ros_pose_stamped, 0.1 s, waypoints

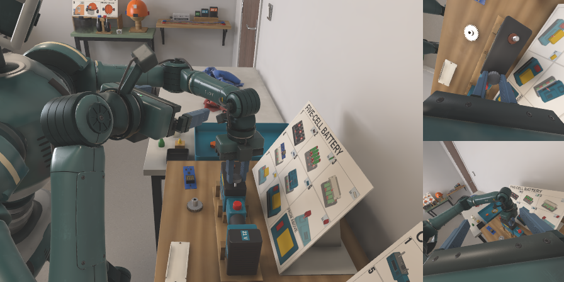R 359 -85 1276, 48 84 -26, 85 -52 -12, 110. L 508 73 999, 0 0 -100, 97 24 0, 26. Base. Camera 390 -604 1511, 6 86 -51, 100 -5 4
right_pose: {position: {x: 0.3585, y: -0.0848, z: 1.2765}, orientation: {x: -0.710, y: -0.355, z: -0.504, w: 0.339}}
right_gripper: {position: 0.1100}
left_pose: {position: {x: 0.5076, y: 0.0730, z: 0.9987}, orientation: {x: 0.618, y: 0.786, z: -0.001, w: 0.001}}
left_gripper: {position: 0.0257}
base: {forward: 0.0000, left: 0.0000, turn_left: 0.000}

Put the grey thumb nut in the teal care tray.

right_pose: {position: {x: 0.3581, y: -0.0846, z: 1.2765}, orientation: {x: -0.710, y: -0.355, z: -0.504, w: 0.339}}
left_pose: {position: {x: 0.4998, y: 0.1211, z: 1.0229}, orientation: {x: 0.702, y: 0.712, z: -0.001, w: 0.002}}
left_gripper: {position: 0.0002}
base: {forward: 0.0003, left: 0.0000, turn_left: 0.000}
